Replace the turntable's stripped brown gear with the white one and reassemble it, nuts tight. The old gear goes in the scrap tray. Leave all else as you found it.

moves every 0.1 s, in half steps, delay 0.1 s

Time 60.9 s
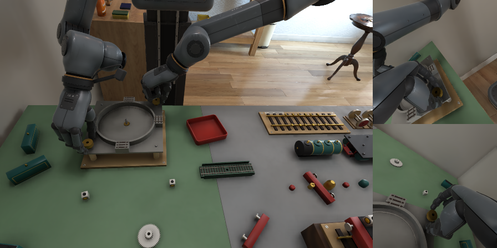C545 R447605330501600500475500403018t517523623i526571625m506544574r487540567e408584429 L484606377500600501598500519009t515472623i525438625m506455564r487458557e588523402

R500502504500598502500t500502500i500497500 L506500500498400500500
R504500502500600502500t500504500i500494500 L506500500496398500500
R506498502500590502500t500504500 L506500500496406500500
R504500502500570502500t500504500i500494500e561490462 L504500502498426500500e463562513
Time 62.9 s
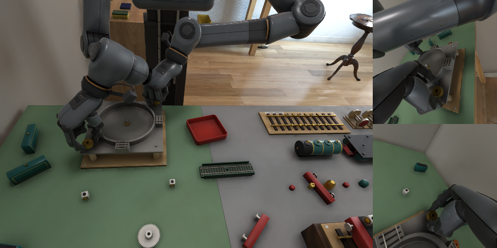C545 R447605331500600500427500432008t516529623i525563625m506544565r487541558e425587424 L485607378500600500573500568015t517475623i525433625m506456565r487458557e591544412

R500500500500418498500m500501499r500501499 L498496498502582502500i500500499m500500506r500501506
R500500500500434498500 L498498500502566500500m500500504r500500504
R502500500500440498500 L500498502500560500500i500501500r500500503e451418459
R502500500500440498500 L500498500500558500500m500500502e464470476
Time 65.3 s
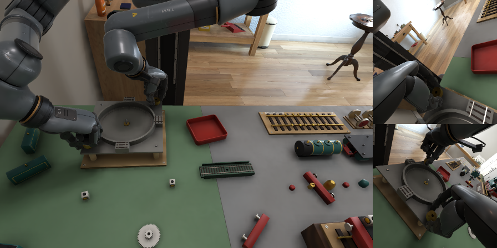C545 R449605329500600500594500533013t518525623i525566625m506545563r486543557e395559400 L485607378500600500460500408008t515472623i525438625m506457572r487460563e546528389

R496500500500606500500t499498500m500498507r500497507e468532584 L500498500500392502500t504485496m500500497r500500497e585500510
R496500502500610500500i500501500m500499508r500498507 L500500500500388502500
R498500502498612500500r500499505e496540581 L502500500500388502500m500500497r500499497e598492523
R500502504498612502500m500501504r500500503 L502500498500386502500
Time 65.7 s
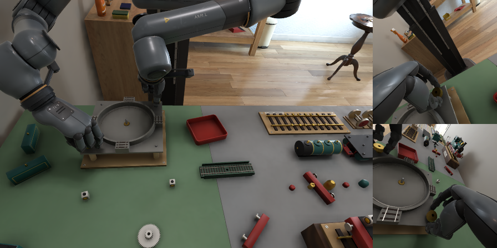C545 R448605329500600501591501459019t517522623i526571625m506543570r487540563e388565417 L484607378501600499535499406008t515472623i525438625m506457568r487460560e562528391

R500500504498608500500e540558555 L502500498500390502500m500500497r500499498e584470528
R500500504498590500500r500500501 L502500500500408502500
R500502502498570502500m500500501 L500500498500428500500e533452512
R500502500500560502500 L500502498498438500500t505485496i499515494m500499499r500499499e516440505
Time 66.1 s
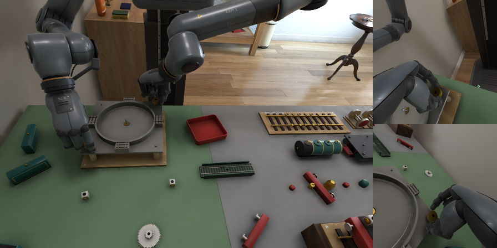C545 R447605330501600500536500407019t517522623i526571625m506544574r487540566e395576429 L485606378500600500591500458008t515472623i525438625m506457565r487459557e580522397

R500502502500558502500 L502502496498440500500
R500502502500556502500e528518500 L502500498500444502500e525498514
R502502502500556502500e546522493 L502500500500444502500e544556531
R502502500500556502500 L502500498498444502500
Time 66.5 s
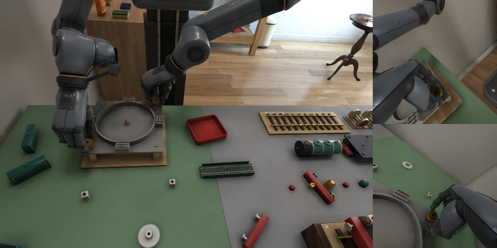C545 R447605330501600500493500400019t517522623i526571625m506544575r487540567e403581430 L485606378500600500600500501008t516472623i525438625m506456564r486458556e583515399

R504502502500560502500 L504500498498438500500
R500500502500580502500 L504502498498416500500
R500500504502598500500t500503500i500495499 L504500498498398500500
R504500504500598500500t500505500i499493499e589504452 L506498496498398502500
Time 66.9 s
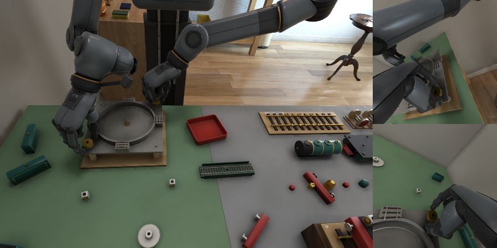C545 R446605331501600499446500416019t517522623i526571625m506544575r487540567e417586427 L484607378500600500588500548008t516471623i525438625m506456564r486458556e591535408

R504500502500586502500 L506500496498410502500
R502500500502566502500t500504500i500496500 L504502500500430500500
R502500500502544502500t500504500i500502500e555494478 L504500500500452498500e468534500
R502500500500522502500t501503499i500497499 L504498500500476498500
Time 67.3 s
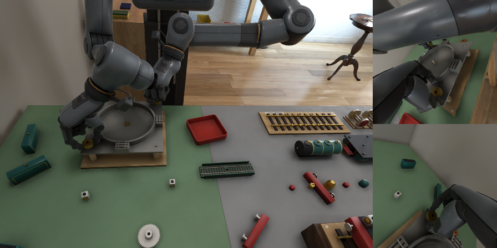C545 R447605331501600500407501464012t517526624i525565625m506544575r487540567e433586418 L485606378499600500541500591008t517471623i525438625m506456564r486458556e586554414

Rt501509497i499491497m500500497r500500497 L502494500
R500500500t502514496i499485496
R500500500500500500500m500500497r500500497
Rt502514497i499487496m500500497r500500497
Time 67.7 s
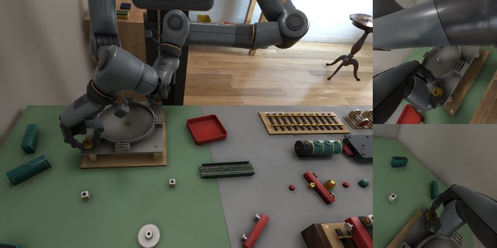C545 R447605331500600500404500473009t516528623i525563624m506544573r487540564e438586417 L485606378500600500531500595008t517471623i525438625m506456564r486458556e584556413

Rm500500497r500500497
Rt503514496i499487495m500500497r500500497
Rm500500497r500500497
R498500502
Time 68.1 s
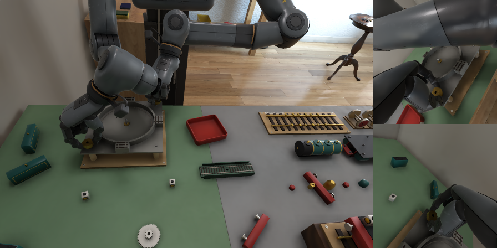C545 R447605331500600500404500474008t515529623i525563624m506544569r487540561e438586417 L485606378500600500531500595008t517471623i525438625m506456564r486458556e584556413

Rm500500497r500501498
R498500502
Ri499487496m500500497r500501498
hold
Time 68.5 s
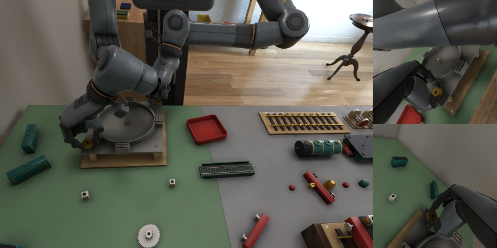C545 R447605331500600500404500473009t516528623i525563624m506544566r487541558e437586417 L485606378500600500531500595008t517471623i525438625m506456564r486458556e584556413

hold
Rm500501499r500502499 L502494500
L502486500
L500476502
L498466502
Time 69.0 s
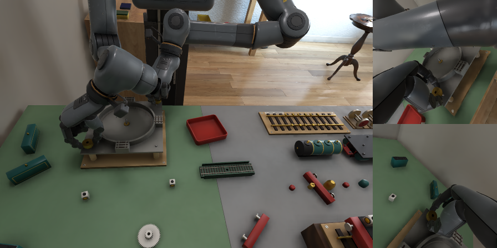C545 R447605331500600500404500473009t516528623i525563624m506545563r486543556e437586417 L485604377500600500531500595008t517471623i525438625m506456564r486458556e584555413

L504464494
L513468481
L522474464
L532482448e522470498
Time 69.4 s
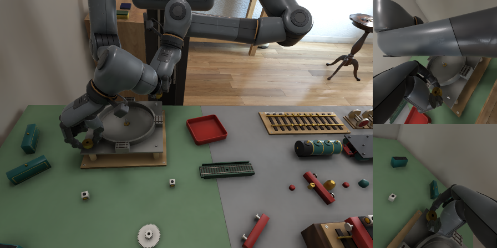C545 R447605331500600500404500473009t516528623i525563624m506545563r486543556e437586417 L486597376500600500531500595008t517471623i525438625m506456564r486458556e585553412

L543490431e526466500
L548492418500498500500e526468502
L554496412e522472502
L554500410e518476503
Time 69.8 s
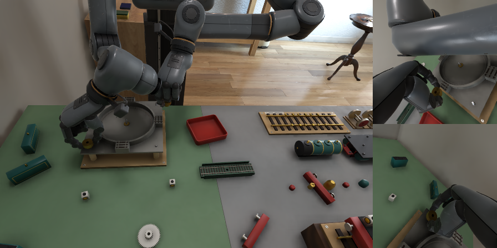C545 R447605331500600500404500473009t516528623i525563624m506545563r486543556e437586417 L495595361500600500530500595008t517471623i525438625m506456564r486458556e590546412

L550504416e512478499
L545506427
L534512443498498500500
L523520460
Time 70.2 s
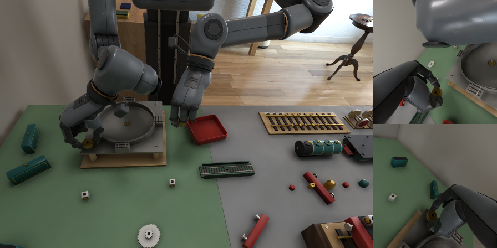C545 R447605331500600500404500473009t516528623i525563624m506545563r486543556e437586417 L506596343500600501530500595008t517471623i525438625m506456564r486458556e593542412

L512546477
L505576492
L502580500
L500558502
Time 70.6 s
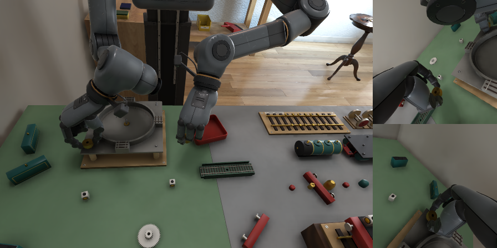C545 R447605331500600500404500473009t516528623i525563624m506545563r486543556e437586417 L510606337500600500529500596008t517471623i525438625m506456564r486458556e591546412

L498538502
L498526502e494508500
L500514500
hold
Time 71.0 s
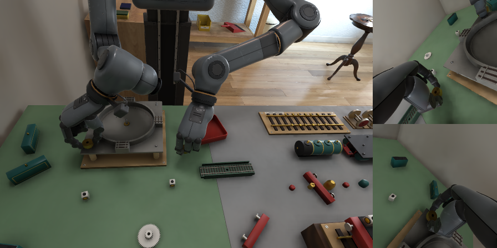C545 R447605331500600500404500473009t516528623i525563624m506545563r486543556e437586417 L509616338500600500529500596008t517471623i525438625m506456564r486458556e589550414

hold
hold
hold
R498500502500484500500 L496508502498500494500
R498500500500464500500 L492516505493500488500
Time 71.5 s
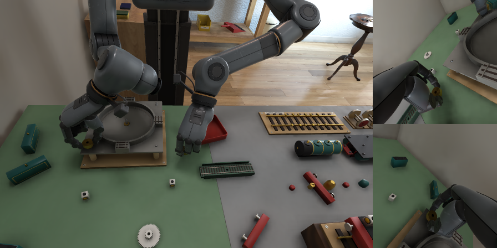C545 R447605331500600500404500472009t516528623i525563624m506545563r486543556e437586417 L510616337500600499529501596008t517471623i525438625m506456564r486458556e589550414

R498502500502440500500 L492518505
R498502500502420500500 L496516502
R498502500500402498500e409500546 L498516500
R498502500500390498500 L498512500t502489497i499512496
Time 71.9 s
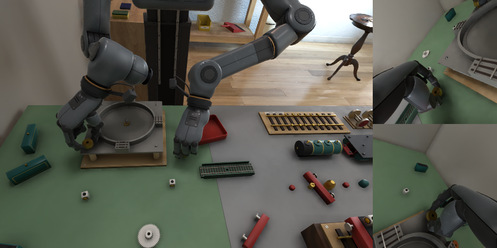C545 R447605331500600500428500431009t516528623i525563624m506545563r486543556e428587423 L509620338505600497530502596008t517471623i525438625m506456564r486458556e587553413

R500502500502386498500 Lt501496499i500504499
R500502500502386498500 Lt500501500i500499500
R502500498500386498500 Lt500501500i500499500
R502500498500384498500t503513497i499485495 L502498500t500502500i500498500
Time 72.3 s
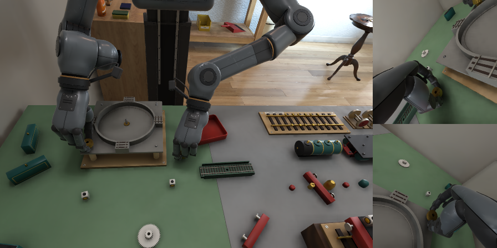C545 R446605330500600501503501400009t516529623i525564625m506545563r486543556e407583430 L508622338505600497530502596010t516473623i525436625m506456564r486458556e586553414

R502500500500386498500 L500496500t500502500i500498500
R500500500500386498500 L500494500t501505500i501495500m500500502r500501502
R502500500500386498500 L500484500m500501506r500501505
R502498500502386498500e489450425 L500472502t500502500m500501507r500501505
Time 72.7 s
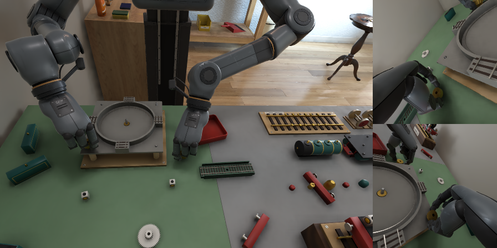C545 R447605330499600500577501436008t516529623i525564625m506545563r486543556e391571425 L509621338505600497529502596015t517476623i525432625m506456565r487458557e587553414

R502498500502386498500 L500456502m500501507r500501506
R502500500502388498500 L502446500i500499500m500500505r500501505
R502500502500398498500 L502448498r500501504
R502498502500410498500 L500460500502500504500m500499502r500500503e512476493
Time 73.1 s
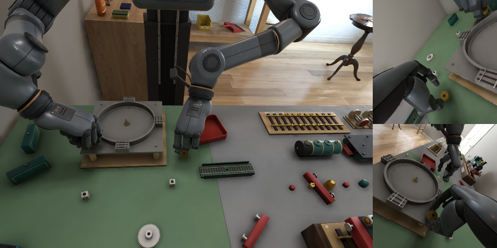C545 R448605330500600500599500514009t516529623i525563625m506545563r486543556e392561407 L509611338505600496529502596017t516477623i526430625m506457573r487460565e589550413

R502498502500430500500 L502462500504500506500
R502498502500452500500 L504460500
R500496502500476500500 L504466500502500504500
R500492502 L502478500502500504500
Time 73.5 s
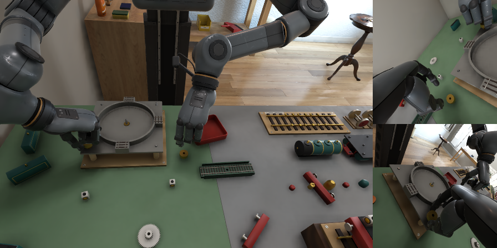C545 R449605330501600500582500557009t515529623i525563625m506545563r486543556e399557396 L509603338502600498529501596018t516477623i526430625m506456575r487460567e591545412

L500488500
R500496500500500500500
hold
hold
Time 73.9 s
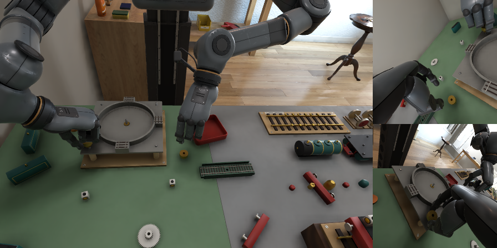C545 R448604330500600500581500558009t515529623i525563625m506545563r486543556e399557395 L509600337500600499529501596018t516477623i526430625m506456575r487460567e592543412

hold
Re512514503
Re526530506
Re532534506
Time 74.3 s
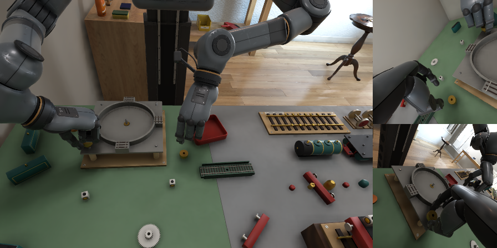C545 R448604330501600500582500558009t515529623i525563625m506545563r486543556e400558395 L509600337500600499529501596018t516477623i526430625m506456575r487460567e592543412

Re524524502
hold
R500500500
hold
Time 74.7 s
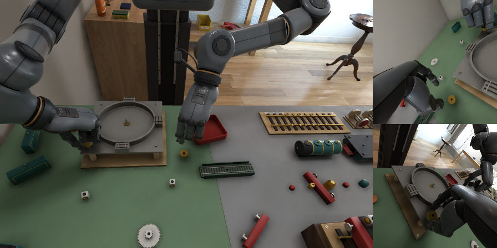C545 R448604330501600500582500558009t515529623i525563625m506545563r486543556e405563396 L510601337500600499529500596018t516477623i526430625m506456575r487460567e592543412

hold
Lt500502500i500498500m500500501
Lt500509502i501489502m500499512r500501505
Lt500521502i502477502m500487534r500498525
